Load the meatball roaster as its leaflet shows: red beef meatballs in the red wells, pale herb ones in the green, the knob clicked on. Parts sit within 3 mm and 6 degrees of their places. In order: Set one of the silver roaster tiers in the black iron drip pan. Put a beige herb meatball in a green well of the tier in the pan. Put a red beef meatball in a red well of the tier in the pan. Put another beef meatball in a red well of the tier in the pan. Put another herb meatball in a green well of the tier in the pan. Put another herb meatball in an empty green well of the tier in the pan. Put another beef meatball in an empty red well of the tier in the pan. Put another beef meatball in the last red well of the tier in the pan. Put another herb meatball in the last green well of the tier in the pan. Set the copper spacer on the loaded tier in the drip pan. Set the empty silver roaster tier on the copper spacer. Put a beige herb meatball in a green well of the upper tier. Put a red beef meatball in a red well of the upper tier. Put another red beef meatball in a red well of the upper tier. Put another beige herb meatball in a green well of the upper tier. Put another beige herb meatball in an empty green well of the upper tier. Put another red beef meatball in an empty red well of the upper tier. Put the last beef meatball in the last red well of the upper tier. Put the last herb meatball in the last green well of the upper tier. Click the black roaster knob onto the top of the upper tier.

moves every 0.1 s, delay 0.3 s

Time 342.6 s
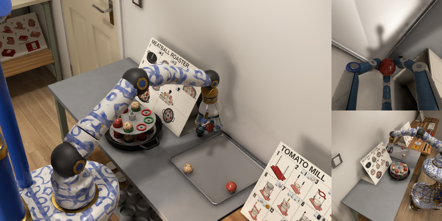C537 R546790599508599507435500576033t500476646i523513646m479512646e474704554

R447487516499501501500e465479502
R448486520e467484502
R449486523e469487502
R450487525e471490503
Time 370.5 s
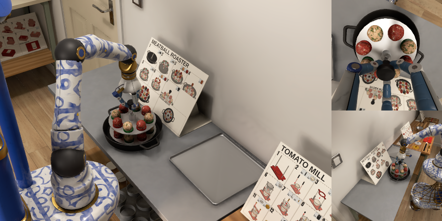C537 R463774613503600504456497590016t500482643i513508643m487508643e424674549

R500506500
R500504500
hold
hold
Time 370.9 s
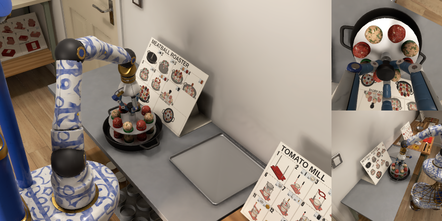C537 R463777613503600505456497590016t500482643i513508643m487508643e424674549

R500503500
R500507500
R500509500
R500508501
R500510501
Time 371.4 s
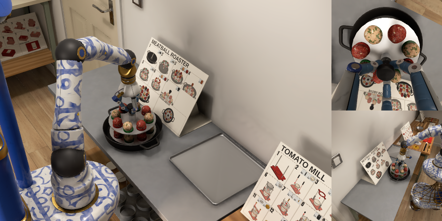C537 R463778613503600505456497590016t500482643i513507643m487508643e424674550

R500511501500500500500t500523487i478483483m523483482
R499510500t500522488i475485481m525485481
R499509500
R499505500
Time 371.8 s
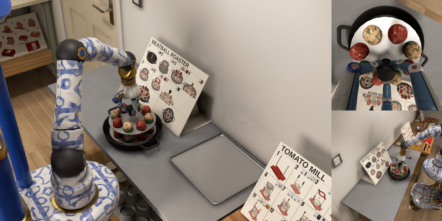C537 R463780613504600505456497590016t500482643i513507642m488508642e424675551

R499501500
R500498500
R500497500
R500496500
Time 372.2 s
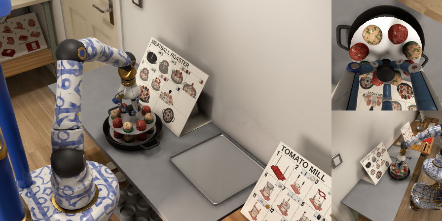C537 R463780613504600505456497590015t500481643i512508642m488508642e424675551

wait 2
R499498500
Rt500517491i480488486m520488486
Rt500506497i493496496m507496496
Rt500499500i500500501m499500500
Rt500499500i501501500m499501500
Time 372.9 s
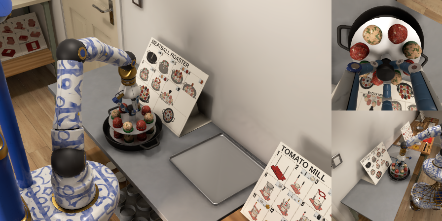C537 R463780613503600505456497590016t500481643i512507642m488508643e424675550

R500499500t500499500i501501500m499501500
Rt500499499i502501499m499501499
Rt500494500i507504500m494504500
Rt500489502i511506502m488507502
Ri511506503m489506503
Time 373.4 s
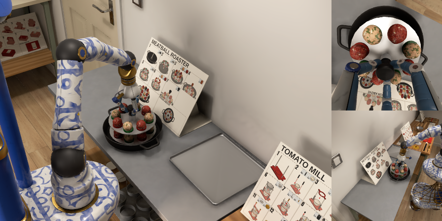C537 R463779613503600505456497590022t500478644i514509643m485509644e424675550

Rt500496502
R500498499t500499501i505502502m496501502
R500488499i503501501e495497496
R500475499t500499500
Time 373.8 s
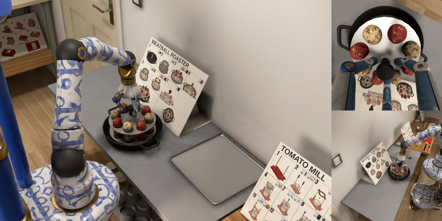C537 R463779613503600505456497590044t500468646i525515645m475515645e424675550

R496461496i501501500m499500500
R490453492t500497500i502502500m498501500
R477456483t500492500i507504500m493504500
R467465476t500487500i511507500m489507500
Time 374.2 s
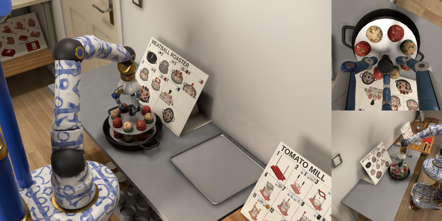C537 R463772613503600505456497590049t500467646i528516646m472516647e423673548

R463476473499500499500t500488500i511506500m489507500
R466484475
R475491482i504502500
R485495489
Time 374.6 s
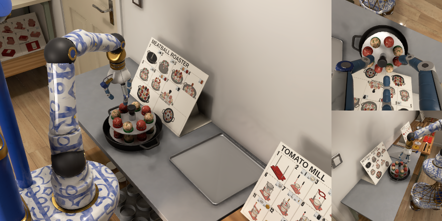C537 R454757606503600506456496590063t500460647i534520647m466519647e420665534

R493498495
hold
hold
hold
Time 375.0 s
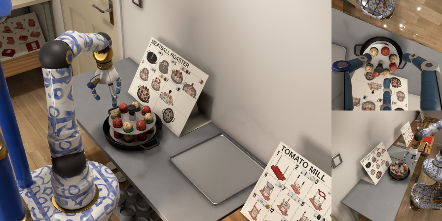C537 R443752598504600505456497590079t500452647i541524647m459524647e420661522

hold
hold
hold
hold
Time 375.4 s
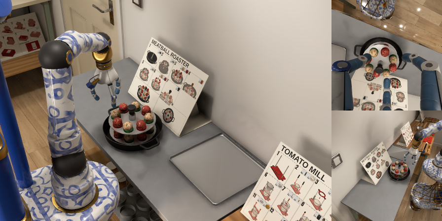C537 R443752598504600505456497590079t500452647i541524647m459524647e420660521

hold
hold
hold
hold
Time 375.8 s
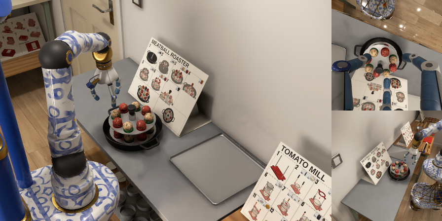C537 R443752598504600505456498590079t500452647i541524647m459524647e420660521

hold
hold
hold
hold
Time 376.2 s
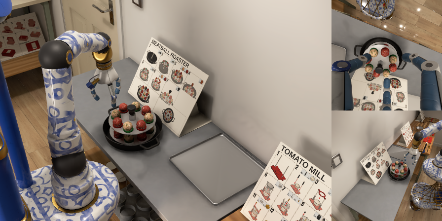C537 R443752598504600505456498590079t500452647i541524647m459524647e420660521

done
